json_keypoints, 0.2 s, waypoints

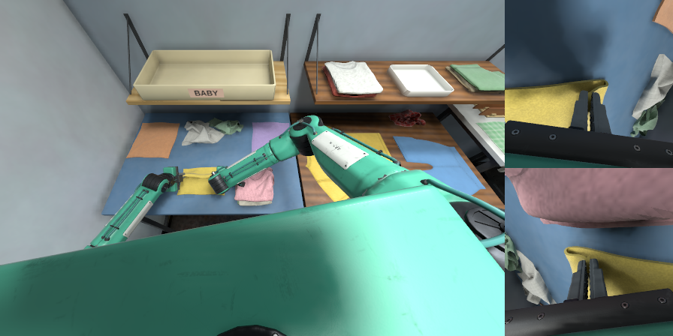R 543 60 33, 59 -2 -81, -80 18 -58, 4. L 580 270 33, 57 -20 -80, 80 -11 59, 5. Base. Camera 121 -10 806, 49 -9 -87, -18 -98 0
{"right": {"points": [472.5, 61.8, 129.9, 552.6, 57.6, 39.8, 533.1, 61.9, 25.6]}, "left": {"points": [512.3, 294.4, 129.2, 590.1, 268.6, 40.7, 570.4, 271.4, 26.1]}, "base": [0.0, 0.0, 0.000]}

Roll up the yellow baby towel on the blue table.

{"right": {"points": [473.4, 61.7, 128.9, 553.7, 57.4, 39.2, 536.2, 61.3, 26.1]}, "left": {"points": [514.0, 293.7, 128.4, 591.8, 268.2, 39.9, 573.8, 270.7, 26.3]}, "base": [-0.1, -0.2, 0.000]}
